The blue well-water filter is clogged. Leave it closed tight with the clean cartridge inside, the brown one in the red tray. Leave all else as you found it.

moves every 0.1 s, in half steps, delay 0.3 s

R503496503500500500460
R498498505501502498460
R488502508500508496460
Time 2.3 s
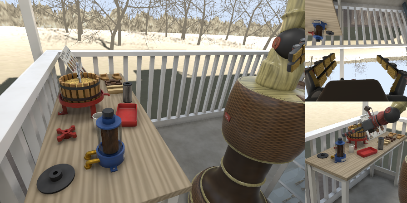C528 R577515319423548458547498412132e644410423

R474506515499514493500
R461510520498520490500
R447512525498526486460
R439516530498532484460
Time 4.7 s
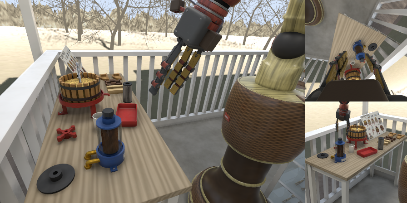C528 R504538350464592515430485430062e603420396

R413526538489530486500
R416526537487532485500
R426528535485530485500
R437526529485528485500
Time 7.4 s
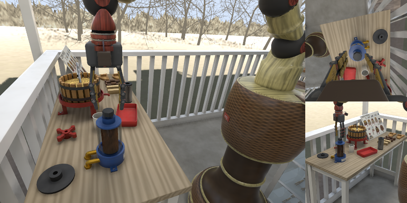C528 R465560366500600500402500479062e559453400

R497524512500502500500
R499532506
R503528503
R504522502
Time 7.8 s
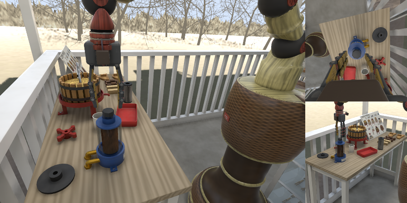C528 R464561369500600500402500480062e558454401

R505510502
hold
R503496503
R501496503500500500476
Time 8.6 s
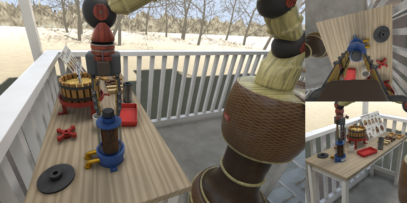C528 R463567369500600500402500481044e556457400

hold
hold
hold
R504496502500460500500
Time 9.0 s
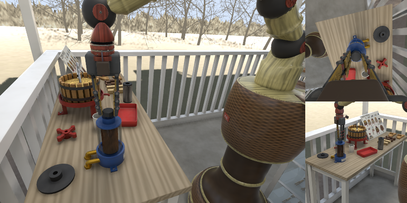C528 R463567369500600500402500481036e556457400

R504496502500420500500
R504494502498402499500
R504494502498402499500
R505492502498402499500
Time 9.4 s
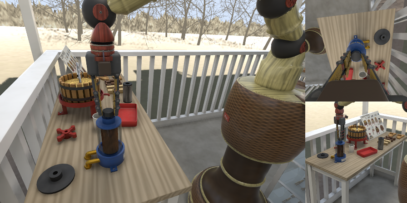C528 R463567369500600500407500463036e556457400

R505492502498400499500
R505490502498400499500
R505490504498408499500
R505490504498440499500
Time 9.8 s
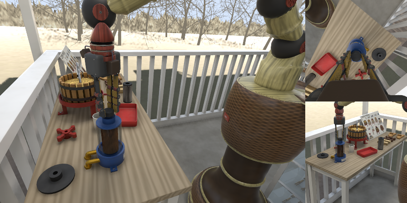C528 R463567369500600501454501411036e556457400

hold
hold
hold
R505492504498502499511
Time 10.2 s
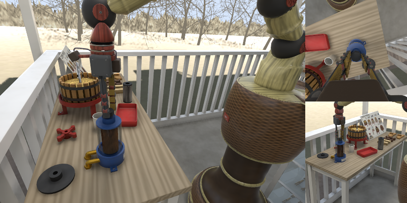C528 R463567369500600501506501400036e556457400

hold
R505494504
R505494504500510500500
R505496504500546500500
R502496501500586500500
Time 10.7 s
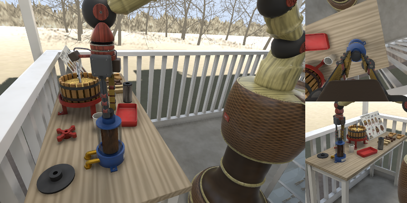C528 R463567369500600500506500400036e556457400

R502498501500610500500
R500498500502614501500
R502496501502614501500
R504494502502614501500
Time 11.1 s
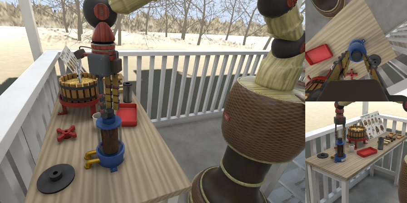C528 R464567369500600500465500406047e556457400

R504494502502614501500
R504496502500614500500
R502496501500614500500
R501496503502612501500
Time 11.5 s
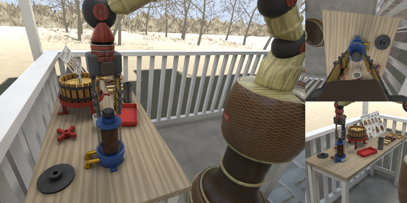C528 R464567369500600501407500462047e556457400

R501496503502612501500
R504496502502614501500
R504494502502614501500
R504496502500614500500
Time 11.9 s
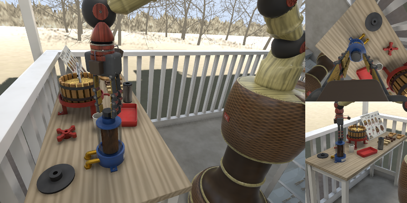C528 R463567369500600500409500542047e556457400

R503496503500614500500
R503496503502614501500
R503496503502614501500
R504496502502614501500
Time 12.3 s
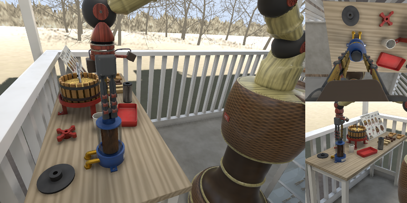C528 R464567369500600500469500595047e556457400

R504496502500614500500
R502496501500612500500
R503496503502612501500
R503496503502614501500
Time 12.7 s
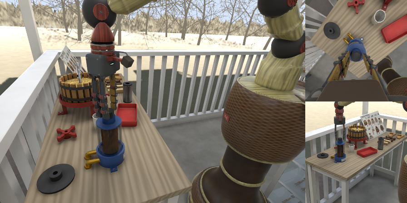C528 R464567369500600500549500587047e556457400

R504496502502614501500
R504496502500614500482
R502496501500614500500
R501496503502614501500
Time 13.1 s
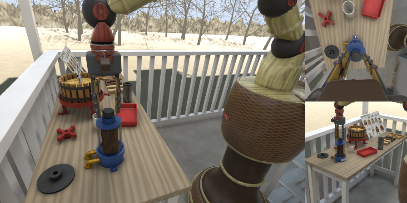C528 R464567369500600500597500524047e556457400

R503496503502614501500
R504496502502598501500
R504496502499522502500
R504496502499438502500
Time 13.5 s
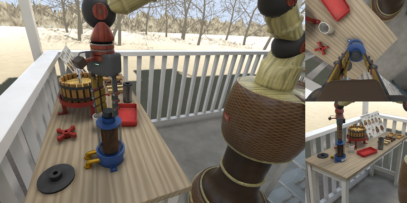C528 R463567369500600500583500445047e556458401

R504496502498394499500
R504496502498386499500
R504496502498386499500
R504496502498386499490
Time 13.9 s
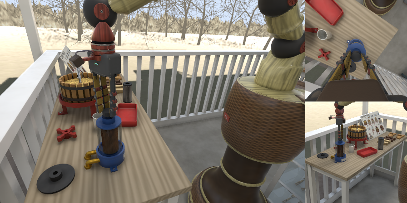C528 R463567369500600500584500446036e557457401

R504496502498386499500
R504494502498386499500
R504494502498386499500
R504494502498386499500
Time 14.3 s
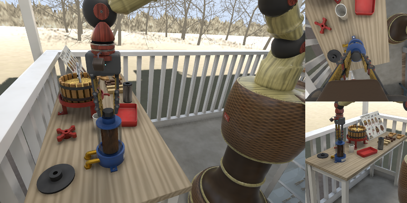C528 R464567369500600500597500525036e557457400

R504494502498386499500
R504494502498386499500
R504494502497386497500
R504494502497386497500
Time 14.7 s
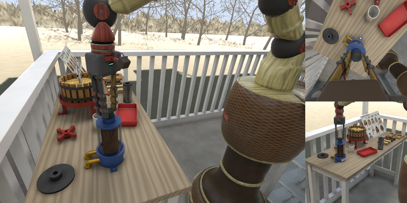C528 R464567369499600501548500588035e557457400

R504494502496386498500
R504492502498386499500
R504492502496386498500
R504492502496386498500
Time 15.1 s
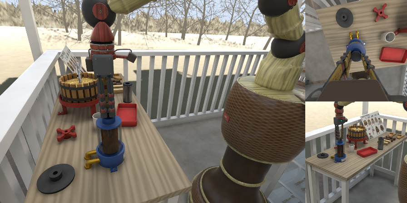C528 R463567369500600501468499595035e557458400

R504492502496386498500
R504492502498386499500
R504492502499386497500
R504492502499386497500
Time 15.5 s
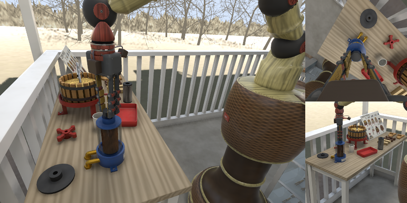C528 R463567369499600500409499541035e557457400

R504492502498386499500
R504492502498388499500
R504492502498388499500
R504490502498386499500
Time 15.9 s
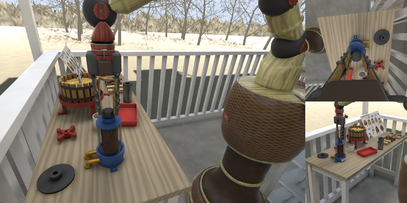C528 R463567369499600500408500461035e557457400

R504490502498386499500
R504490502498394499500
R504490502498432499500
R504490502498472499500
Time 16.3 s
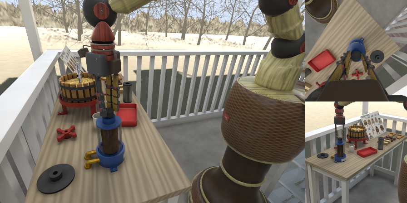C528 R463567369500600500466500406035e557457401

hold
hold
R504492502498502499511
R504494502
